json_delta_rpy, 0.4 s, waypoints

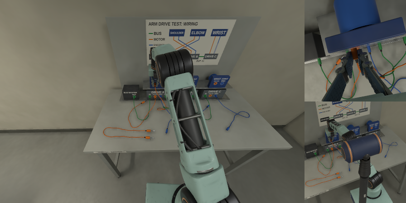R 726 148 190, 33 2 -94, 7 -100 0, 14. Base. Camera 3 139 663, 74 3 -67, 4 -100 0

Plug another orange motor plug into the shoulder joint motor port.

{"arm": {"rotation": {"roll": 0.0, "pitch": -0.2, "yaw": 0.0}, "grip": 0.18}, "base": {"forward": -0.1, "left": 0.0, "turn_left": 0.0}}
